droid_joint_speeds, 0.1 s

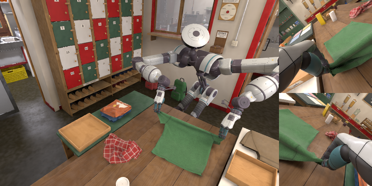R joints 117 21 -92 114 45 -72 70, 663 173 123, 7 4 -100, 87 49 8, 0, tips 20 47 154, 29 63 155, 6 62 155. L joints 81 120 -75 130 50 -30 60, 454 613 118, 7 2 -100, -95 -29 -8, 0, tips 21 -48 154, 30 -63 155, 6 -61 154. Torso joints 350. Base. Camera 1360 964 902, -47 -73 -51, -85 53 2

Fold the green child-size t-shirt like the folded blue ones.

[-0.11, 0.08, -0.10, 0.22, -0.12, -0.08, 0.15, 1.00, 0.000, 0.000, 0.000, 0.000, 0.000, 0.000, 0.000, 0.000, 0.000, 0.04, 0.04, -0.26, 0.12, -0.21, 0.03, 0.13, 1.00, 0.000, 0.000, 0.000, 0.000, 0.000, 0.000, 0.000, 0.000, 0.000, 0.001, 0.000, 0.000, 0.00]
